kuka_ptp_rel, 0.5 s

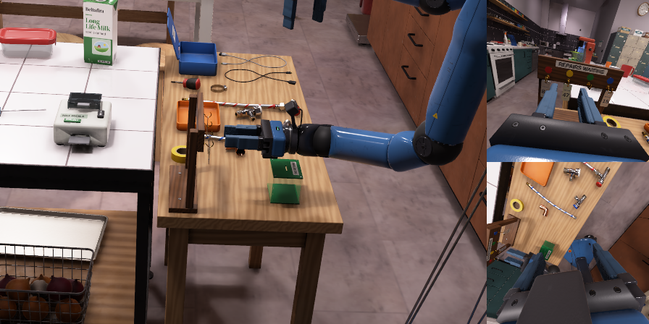R joints -28 57 58 0 -115 28, 634 79 370, 0 0 -100, 0 -100 0, 94. L joints -3 1 71 -103 -56 -69, 555 372 166, 63 78 0, 78 -63 0, 40. Torso joints 845. Camera -624 1526 1006, 61 -63 -48, -68 -73 9

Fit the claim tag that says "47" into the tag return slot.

L: PTP_REL {A1 3.05, A2 2.67, A3 -4.99, A4 -3.60, A5 2.92, A6 3.88}
L: GRIP(35.6)
